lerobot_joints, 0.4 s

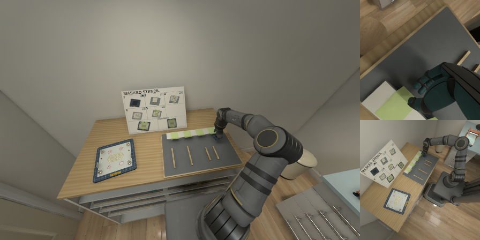R joints 62 43 53 95 142 -57 2, 509 -182 46, 67 0 -74, -74 0 -67, 16, tips 13 25 104, 18 54 105, 3 54 105. Torso joints 582. Base. Camera 22 144 660, 73 -13 -68, -17 -99 0
{"j1.pos": 62.1, "j2.pos": 43.1, "j3.pos": 52.6, "j4.pos": 94.6, "j5.pos": 141.9, "j6.pos": -56.8, "j7.pos": 2.0, "grip.pos": 20, "thumb_x.pos": 12.6, "thumb_y.pos": 25.3, "thumb_z.pos": 104.1, "index_x.pos": 17.7, "index_y.pos": 54.4, "index_z.pos": 105.1, "middle_x.pos": 3.5, "middle_y.pos": 54.1, "middle_z.pos": 104.9, "t1.pos": 581.6, "forward.pos": 0.0, "left.pos": 0.0, "turn_left.pos": 0.0}

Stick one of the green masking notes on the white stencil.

{"j1.pos": 59.7, "j2.pos": 45.6, "j3.pos": 51.2, "j4.pos": 92.4, "j5.pos": 140.6, "j6.pos": -56.4, "j7.pos": 2.8, "grip.pos": 17, "thumb_x.pos": 12.7, "thumb_y.pos": 25.5, "thumb_z.pos": 104.1, "index_x.pos": 17.7, "index_y.pos": 52.6, "index_z.pos": 105.4, "middle_x.pos": 3.5, "middle_y.pos": 53.1, "middle_z.pos": 104.9, "t1.pos": 581.7, "forward.pos": 0.1, "left.pos": 0.2, "turn_left.pos": 0.0}
